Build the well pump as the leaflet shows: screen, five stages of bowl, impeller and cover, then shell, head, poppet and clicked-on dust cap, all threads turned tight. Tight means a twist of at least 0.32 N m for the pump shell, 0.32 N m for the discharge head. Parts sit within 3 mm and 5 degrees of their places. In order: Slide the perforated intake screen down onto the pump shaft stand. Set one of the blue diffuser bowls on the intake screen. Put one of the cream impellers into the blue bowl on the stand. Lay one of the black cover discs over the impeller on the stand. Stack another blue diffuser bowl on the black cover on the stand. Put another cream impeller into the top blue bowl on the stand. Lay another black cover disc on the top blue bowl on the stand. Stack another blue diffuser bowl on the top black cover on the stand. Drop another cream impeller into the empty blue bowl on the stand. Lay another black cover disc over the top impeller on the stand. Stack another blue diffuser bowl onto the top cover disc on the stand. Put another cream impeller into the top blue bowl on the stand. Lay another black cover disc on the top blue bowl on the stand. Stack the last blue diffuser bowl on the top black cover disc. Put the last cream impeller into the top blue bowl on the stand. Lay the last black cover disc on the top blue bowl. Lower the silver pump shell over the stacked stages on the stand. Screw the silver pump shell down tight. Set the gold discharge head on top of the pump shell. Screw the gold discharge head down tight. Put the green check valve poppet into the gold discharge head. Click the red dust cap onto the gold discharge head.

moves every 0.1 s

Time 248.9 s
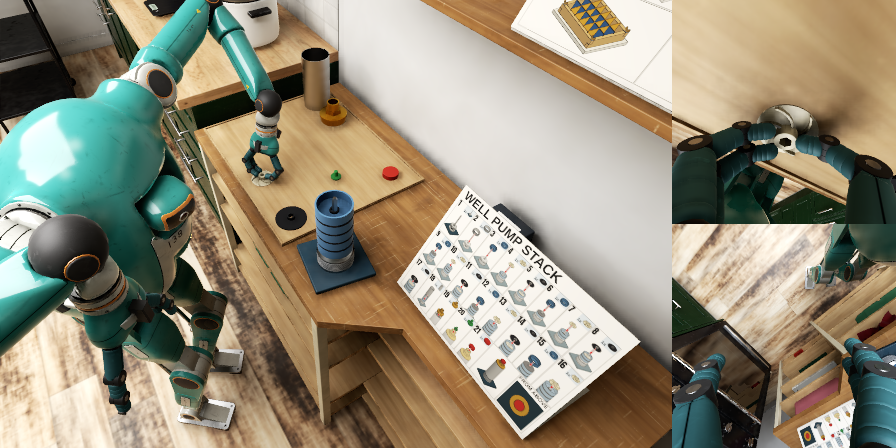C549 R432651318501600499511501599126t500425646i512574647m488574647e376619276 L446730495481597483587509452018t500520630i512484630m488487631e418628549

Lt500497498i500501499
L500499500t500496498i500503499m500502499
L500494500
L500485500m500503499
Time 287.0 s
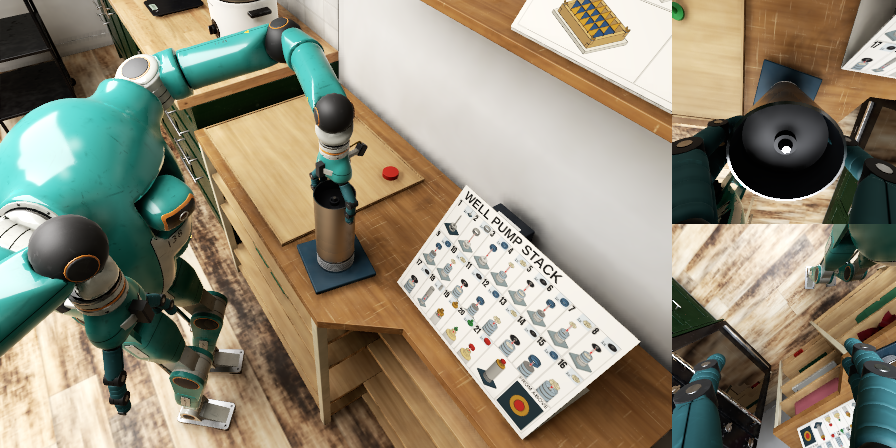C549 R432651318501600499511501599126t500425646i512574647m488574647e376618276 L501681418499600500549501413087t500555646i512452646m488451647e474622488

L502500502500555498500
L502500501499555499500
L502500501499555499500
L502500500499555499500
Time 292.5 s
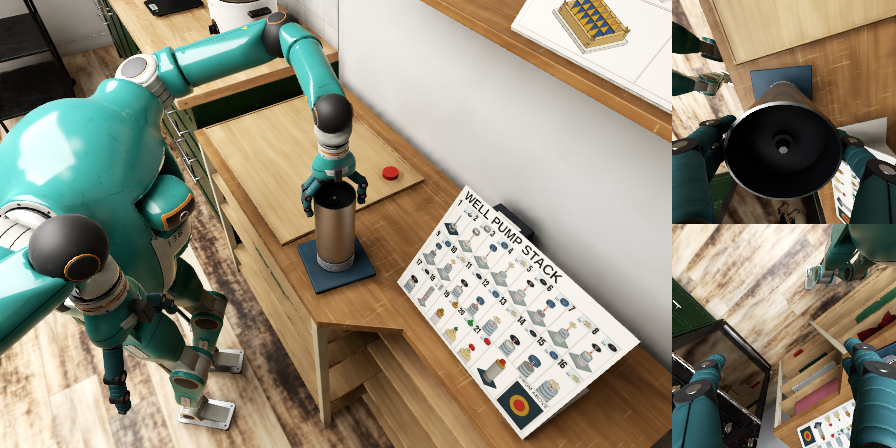C549 R432651318501600499511501599126t500425646i512574647m488574647e376618276 L501681418500600500598500521102t500560645i512441646m488442647e474618487

L500500500500444501500
L500499500500444500500
L499500500500444500500
L499499500499444500500
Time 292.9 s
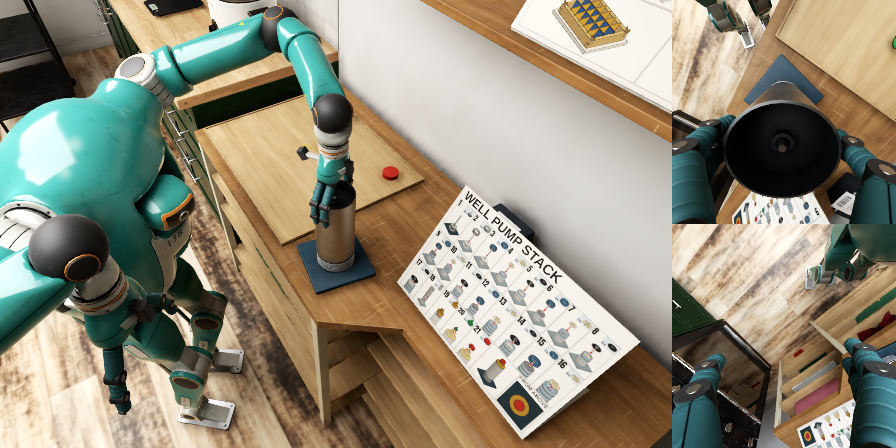C549 R432651318501600499511501599126t500425646i512574647m488574647e376618276 L501681418500600500541500591102t500560645i512441646m488442647e473615487

L500500500499447500500
L500500501500460500500
L500500500500476500500
L500500500500489501500
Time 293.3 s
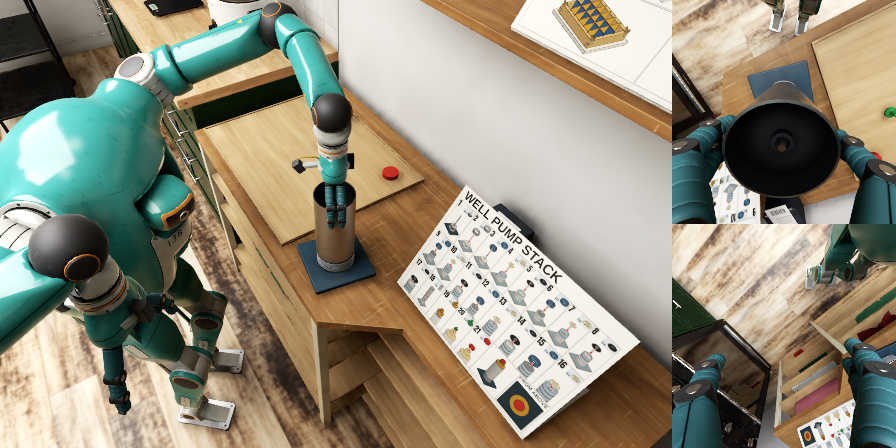C549 R432651318501600499511501599126t500425646i512574647m488574647e376618276 L501681418500600500492500600102t500560645i512441646m488442647e472613487

hold
L500500500500500500500
hold
Lt500493500i500505500m500504500
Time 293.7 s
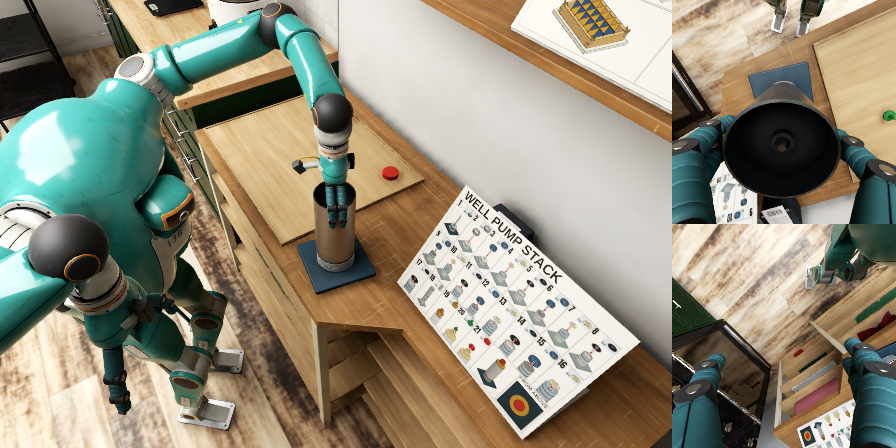C549 R432651318501600499511501599126t500425646i512574647m488574647e376618276 L501681418500600500491500600102t500560645i512441646m488442647e472613486

Lt500486500i500513500m500512500
hold
Lt500499500i500501500m500500501
Lt500494501i500507501m500505501
Lt500483501i500514501m500513501
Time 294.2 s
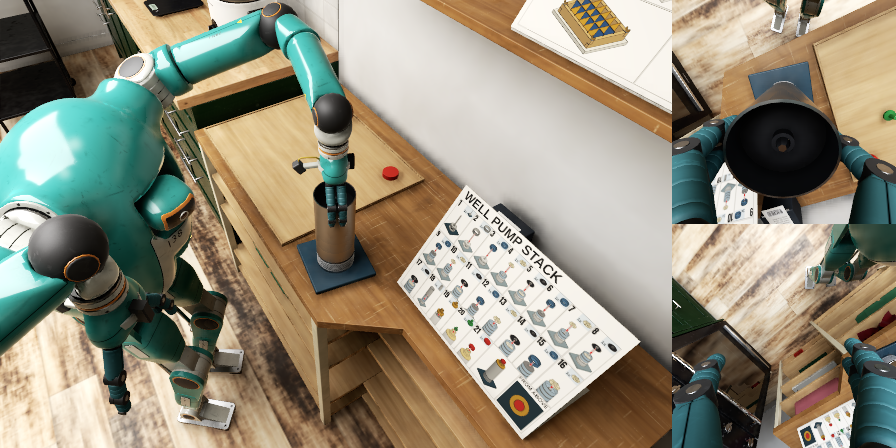C549 R432651318501600499511501599126t500425646i512574647m488574647e376618276 L501681418500600500491500600090t500553645i512446646m488446647e472613486

L500500501500504500500t500477500i500519501m500518500
L500500501500523500500i500518500
L500501500500544500500t500476498i500521499m500520499
L500501500500554500500
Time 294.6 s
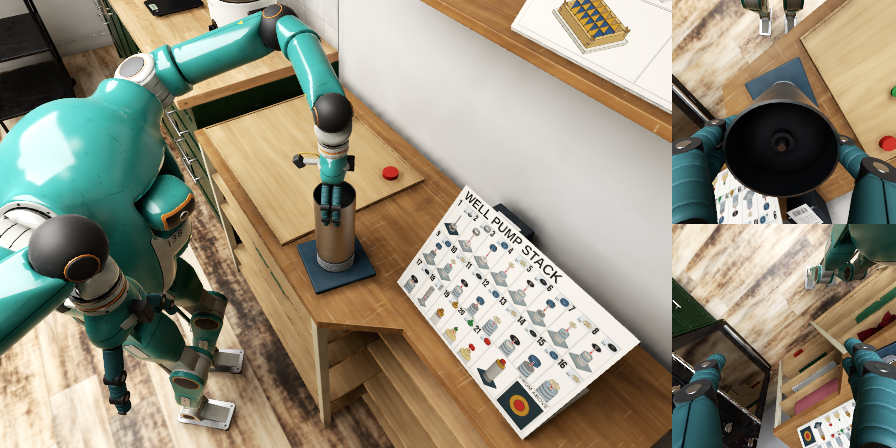C549 R432651318501600499511501599126t500425646i512574647m488574647e376618276 L501680418500600500523500597087t500551646i512447647m488448647e473614487

L500501500500556500500e502505501
L500500500500556500500
L500500500500556500500
L500500501500556499500
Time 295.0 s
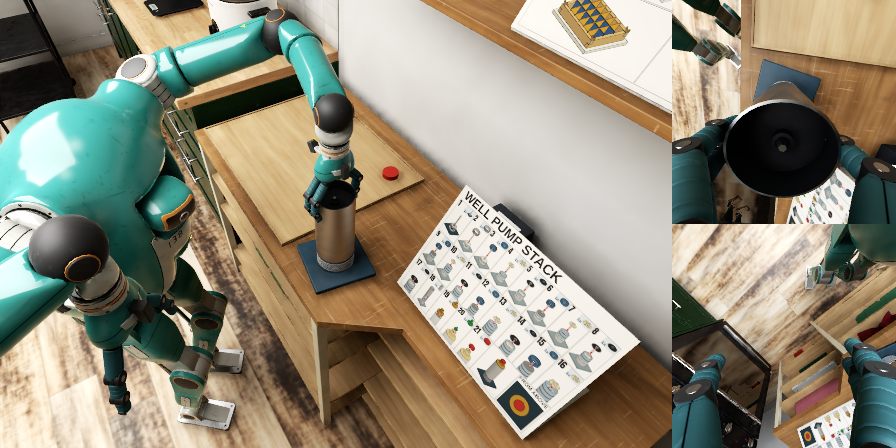C549 R432651318501600499511501599126t500425646i512574647m488574647e376619276 L501680418500600500587500549086t500551646i512448647m488448647e474617487

L500500501500556499500
L500501501500557500500
L500500501501556500500
L500500501501556499500
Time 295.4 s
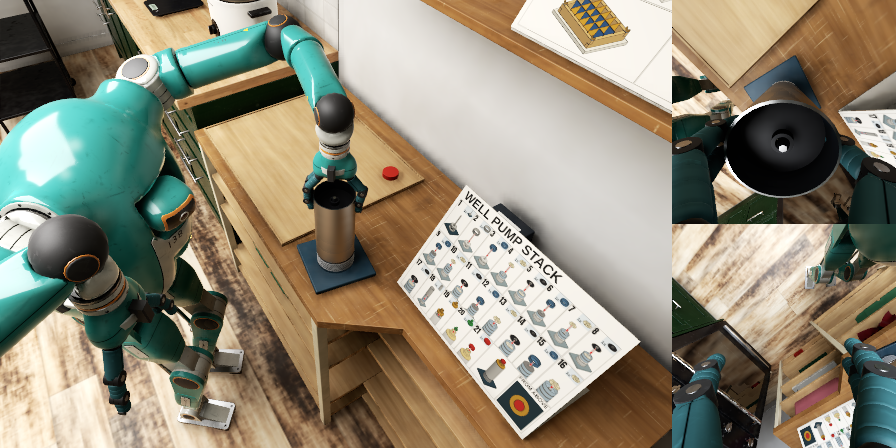C549 R432651318501600499511501599126t500425646i512574647m488574647e376619276 L501681418499600500598501478086t500552646i512448647m488448647e474620487

L500501501500556499500e500503500
L500500501500557499500
L500500501500556499500
L500500501500556499500
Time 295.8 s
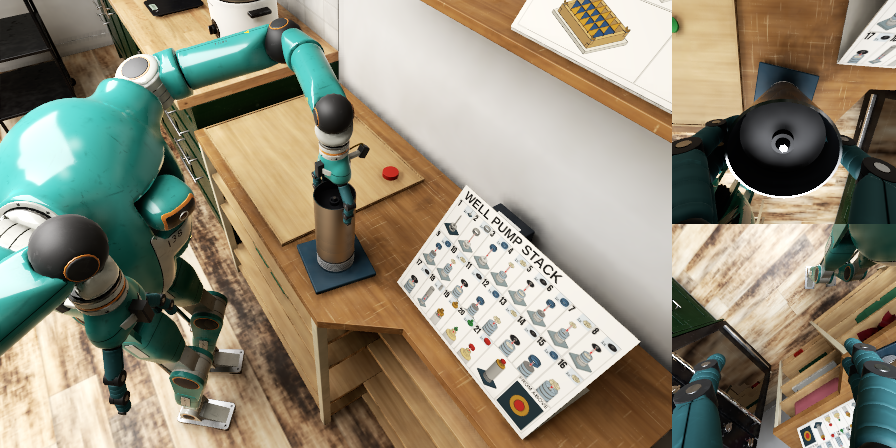C549 R432651318501600499511501599126t500425646i512574647m488574647e376618276 L501681418500600500541500409087t500552646i512449646m488449647e474622487

L500500501500556499500
L500500501500557499500
L500500501500557500500
L500500501500556500500
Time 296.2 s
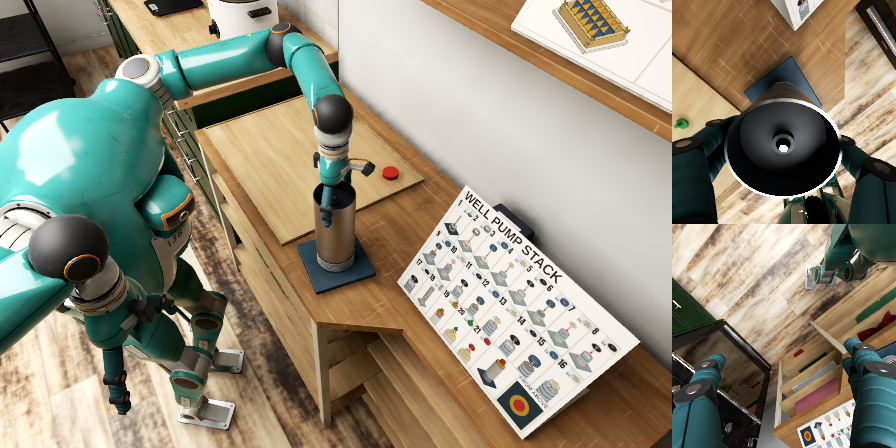C549 R432651318501600499511501599126t500425646i512574647m488574647e376618276 L501681418500600500470500405087t500552646i512449647m488449647e475625487

L499500501500556499500
L499500501500556499500e500501502
L500501501500556500500
L500500501500557500500
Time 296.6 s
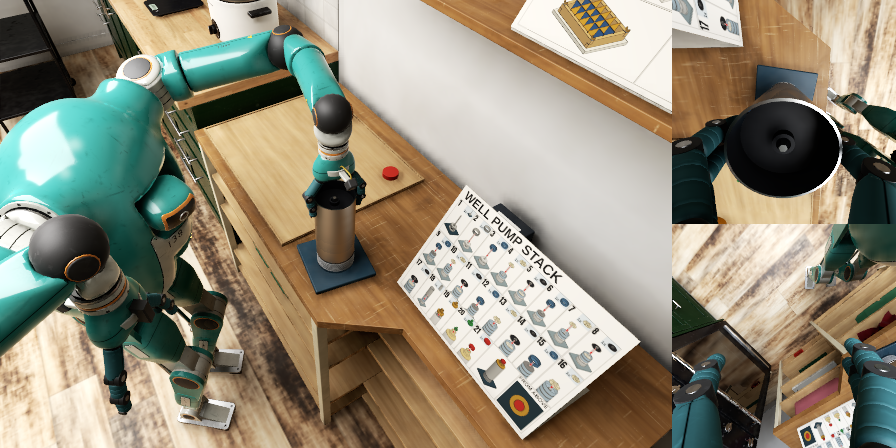C549 R432651318501600499511501599126t500425646i512574647m488574647e376618276 L501681418500600500406500467086t500552646i512449646m488449647e475626488

L500500501500556499500
L500500501500556499500
L500500501501557499500
L500501501501557499500
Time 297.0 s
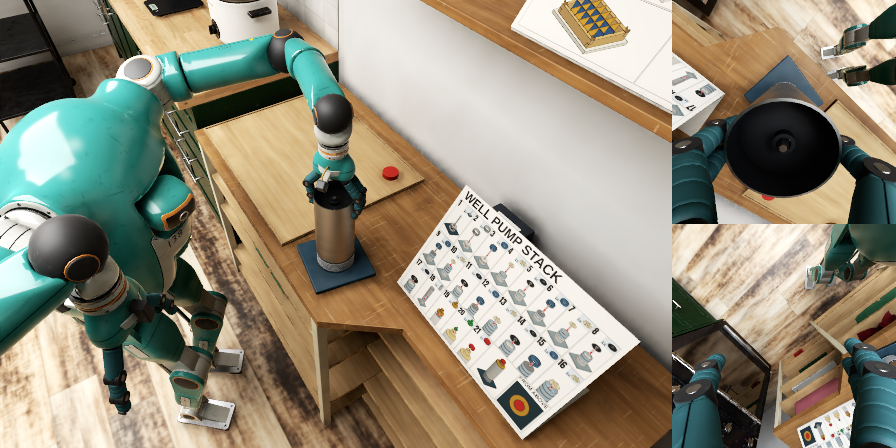C549 R432651318501600499511501599126t500425646i512574647m488574647e376619276 L501681418500600500412500547086t500552646i512449647m488449647e476628488

L500500501500554499500
L500500501500540500500
L500500501500524500500
L500500501500511499500
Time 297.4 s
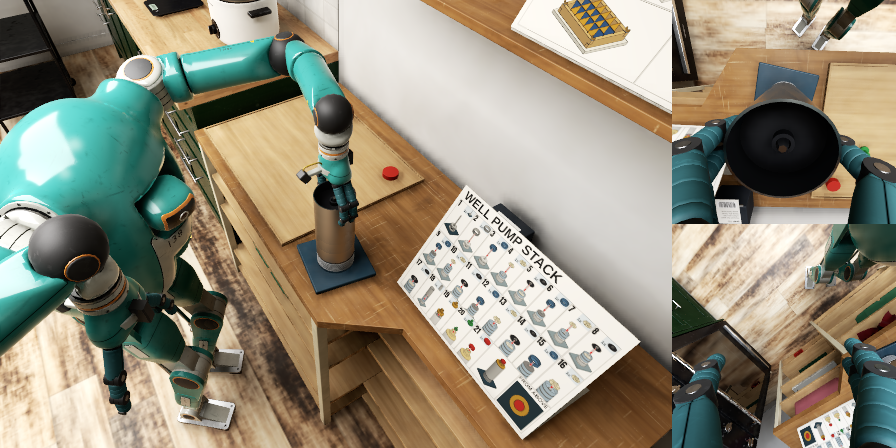C549 R432651318501600499511501599126t500425646i512574647m488574647e376619276 L501681418499600500454499589086t500552646i512448646m488448647e476629487

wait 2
Lt500482499i500515500m500514500
Lt500494500i500505500m500505500
Lt500501500i500499500m500499500
Lt500502500i500498500m500498500
L500500501499500500500t500503500i500497500m500497500
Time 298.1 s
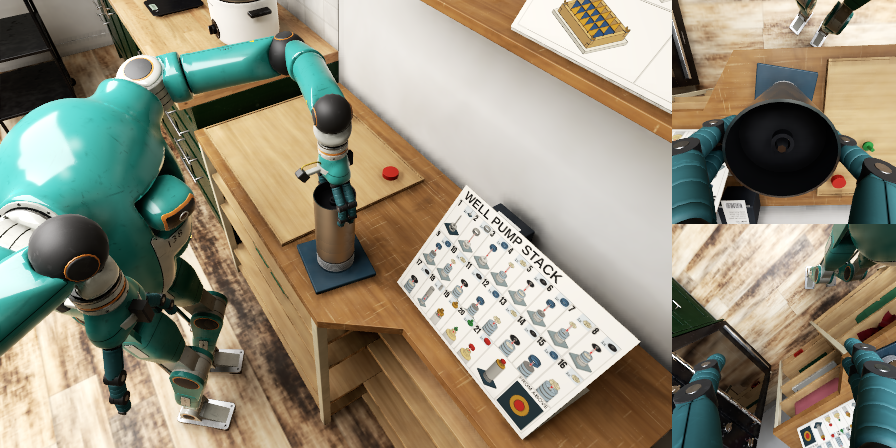C549 R432651318501600499511501599126t500425646i512574647m488574647e376619276 L501681418500600500456500590091t500553646i512445646m488445647e476629488

Lt500504500i500497500m500497500
L500500500t500507500i500495500m500494500
Lm500496500
Lt500503500i500498500m500498500
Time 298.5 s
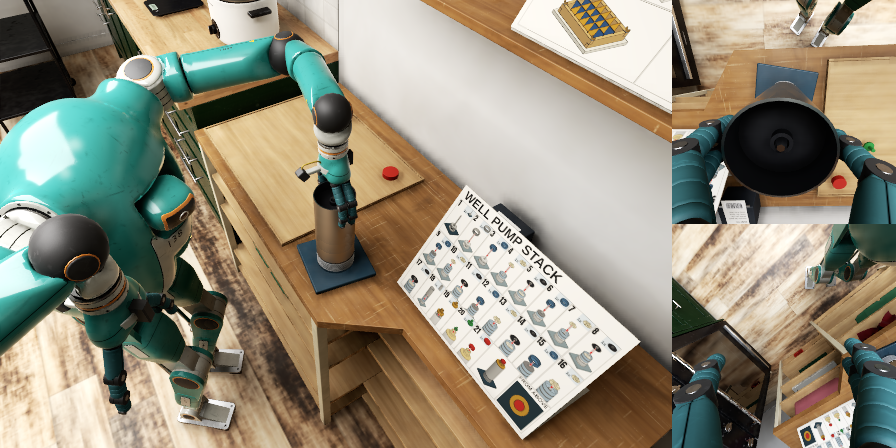C549 R432651318501600499511501599126t500425646i512574647m488574647e376618276 L501681418500600500456500590102t500560646i512441646m488441647e476630488

hold
L500500500500496500500
L500500500500477500500e500495500
L500500500500456501500
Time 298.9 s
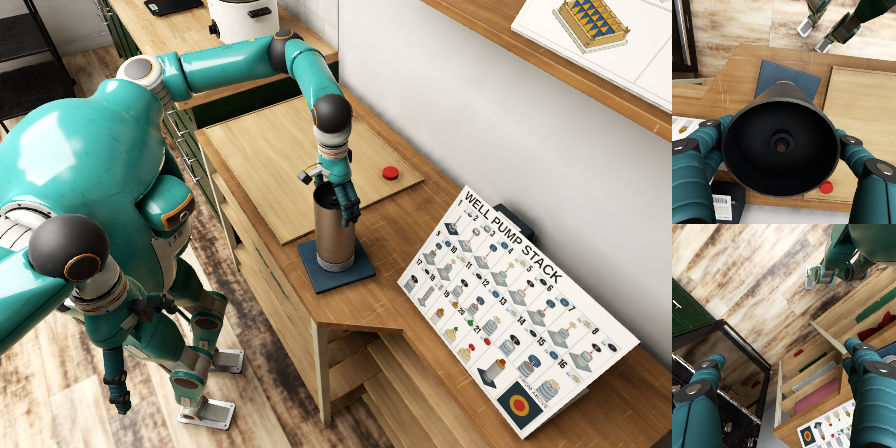C549 R432651318501600499511501599126t500425646i512574647m488574647e376619276 L501681418500600500437500578102t500560646i512441646m488441647e476629488

L500500499500446501500
L500500500500444500500
L500500500500444500500
L500500500499444500500
